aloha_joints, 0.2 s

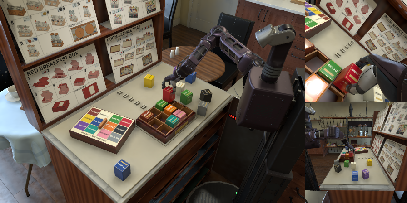R joints 105 53 -119 124 53 -74 105, 474 -194 144, -3 6 -100, 91 -41 -5, 47, tips 13 9 105, 20 68 106, 6 68 105, -9 36 47, -18 35 43. Torso joints 741. Base. Camera 277 918 994, 19 -74 -64, -96 -28 3
[1.837, 0.931, -2.079, 2.172, 0.917, -1.299, 1.835, 0.58, 0.013, 0.009, 0.105, 0.020, 0.068, 0.106, 0.006, 0.068, 0.105, -0.009, 0.036, 0.047, -0.018, 0.035, 0.043, 0.741, 0.000, 0.000, 0.000]

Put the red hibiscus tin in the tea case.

[1.842, 0.941, -2.114, 2.162, 0.913, -1.249, 1.845, 0.40, 0.014, 0.031, 0.101, 0.019, 0.058, 0.104, 0.005, 0.056, 0.103, -0.009, 0.035, 0.047, -0.018, 0.034, 0.043, 0.737, 0.000, 0.000, 0.000]
